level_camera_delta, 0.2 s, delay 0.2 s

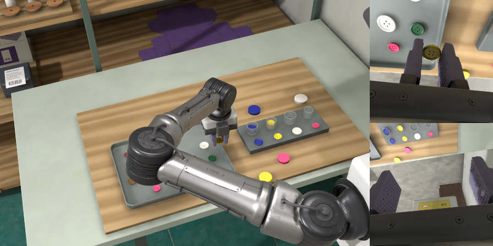R 342 663 1155, 0 100 0, 95 0 32, 94. L 46 1034 958, 0 100 0, 97 0 23, 24. Base. Camera 1949, -4 71 70, 100 5 0

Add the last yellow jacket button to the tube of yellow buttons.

R500500500 L587498552500496500477 B500500500
